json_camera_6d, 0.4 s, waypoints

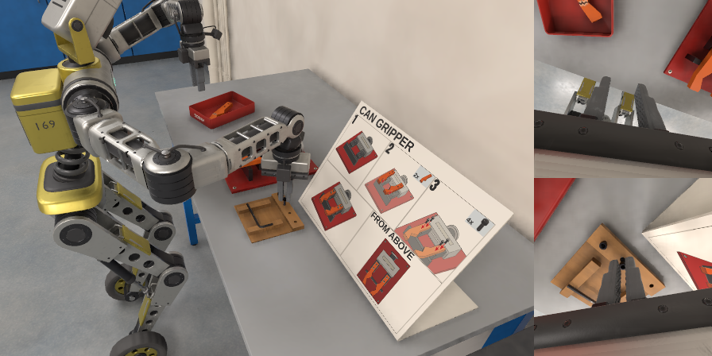R 46 45 965, 1 80 60, 98 10 -15, 8. L -209 -285 1164, 1 80 60, 51 52 -69, 34. Base. Camera 657, 0 -80 -60
{"right": {"position": [0.046, 0.045, 0.965], "rotation": [0.177, -0.590, 0.787, 0.984, 0.100, -0.147], "gripper": 0.008}, "left": {"position": [-0.209, -0.285, 1.164], "rotation": [0.861, -0.311, 0.403, 0.509, 0.517, -0.688], "gripper": 0.034}, "base": [0.000, 0.000, 0.000]}

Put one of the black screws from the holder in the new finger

{"right": {"position": [0.035, -0.023, 0.939], "rotation": [-0.466, -0.532, 0.707, 0.885, -0.282, 0.372], "gripper": 0.006}, "left": {"position": [-0.209, -0.286, 1.164], "rotation": [0.859, -0.314, 0.404, 0.511, 0.514, -0.689], "gripper": 0.034}, "base": [0.000, 0.000, 0.000]}
